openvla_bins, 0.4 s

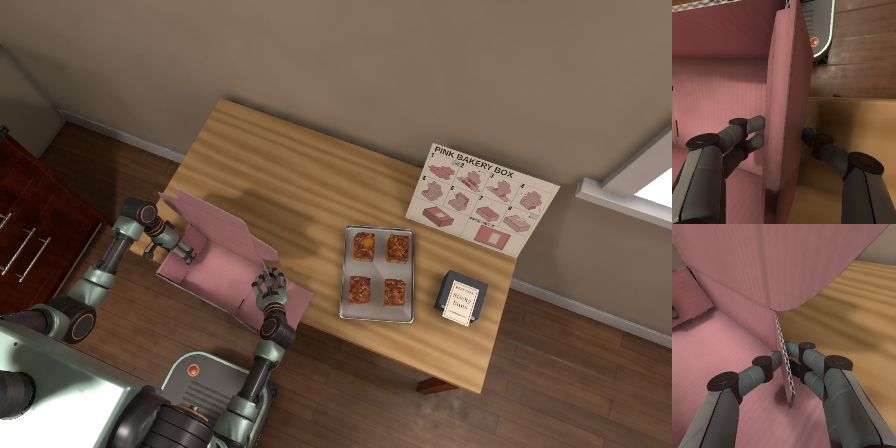R -202 150 1391, -23 -56 79, 97 -24 10, 0, tips 0 -8 144, 12 5 146, -12 6 146. L -472 99 1438, 23 57 79, -86 -25 44, 38, tips 0 27 144, 12 -27 146, -12 -29 146. Base. Camera 2208, 1 -37 -93

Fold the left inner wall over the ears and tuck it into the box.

128 128 128 128 128 128 0 128 128 128 128 128 128 128 128 128 124 127 131 130 126 129 14 128 117 123 128 139 124 128 138 125 128 128 128
